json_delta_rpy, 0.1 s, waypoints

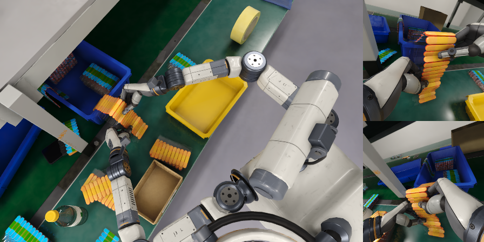R 508 264 975, -20 79 -58, 97 24 0, 0, tips 15 40 124, 21 52 126, 4 54 125, -13 47 121, -27 49 109. L 484 281 883, 28 -72 -64, -93 -37 0, 0, tips 15 -41 123, 17 -54 126, 4 -52 124, -12 -47 121, -27 -50 109. Camera 101 311 1796, 28 -21 -94, -61 -79 -1

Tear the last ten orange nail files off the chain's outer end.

{"right": {"position": {"x": 2.2, "y": -1.7, "z": 10.3}, "rotation": {"roll": -0.1, "pitch": -0.1, "yaw": -0.4}, "thumb": {"thumb_x": 5.4, "thumb_y": 27.9, "thumb_z": -13.9}, "index": {"index_x": -1.2, "index_y": -20.2, "index_z": -9.1}, "middle": {"middle_x": 1.0, "middle_y": -8.1, "middle_z": -3.6}, "ring": {"ring_x": 0.0, "ring_y": 0.1, "ring_z": 0.0}, "little": {"little_x": -0.6, "little_y": 0.1, "little_z": -0.1}}, "left": {"position": {"x": -0.2, "y": 0.1, "z": -1.4}, "rotation": {"roll": 0.1, "pitch": 0.0, "yaw": 0.0}, "thumb": {"thumb_x": 3.0, "thumb_y": -22.5, "thumb_z": -10.0}, "index": {"index_x": 2.2, "index_y": 18.2, "index_z": -8.0}, "middle": {"middle_x": 0.6, "middle_y": 5.5, "middle_z": -2.8}, "ring": {"ring_x": 0.5, "ring_y": 1.8, "ring_z": -1.0}, "little": {"little_x": 0.1, "little_y": 0.0, "little_z": 0.0}}}
